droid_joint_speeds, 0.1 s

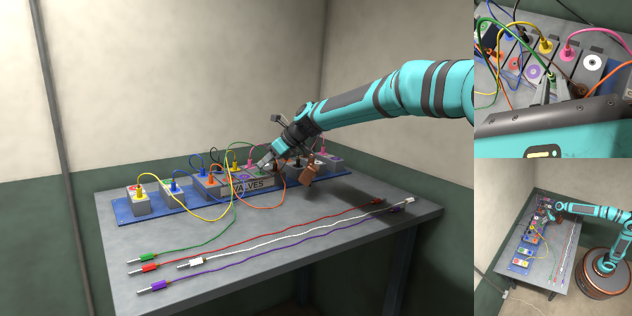R joints 12 7 103 43 45 112, 824 -55 96, 58 37 -73, 53 -85 -1, 14. Base. Camera 8 513 452, 82 -47 -32, -50 -87 0

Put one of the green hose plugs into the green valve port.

[-0.01, 0.03, 0.07, 0.07, -0.07, -0.09, 1.00, 0.000, 0.000, 0.00]
